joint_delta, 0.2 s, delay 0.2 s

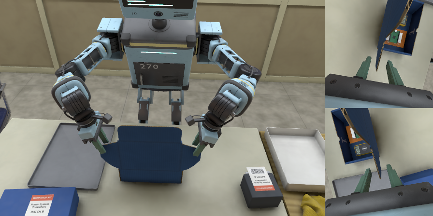R joints 111 23 -64 57 88 -97 -57, 650 -172 223, -2 31 -95, 100 0 -2, 40. L joints 115 26 -75 60 97 -92 -54, 642 170 224, -2 -31 -95, -100 -1 3, 40. Torso joints 400. Base. Camera 1314 71 934, -78 -3 -62, -5 100 1

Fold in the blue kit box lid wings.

R481500499515492520506460 L494502476511508528509460
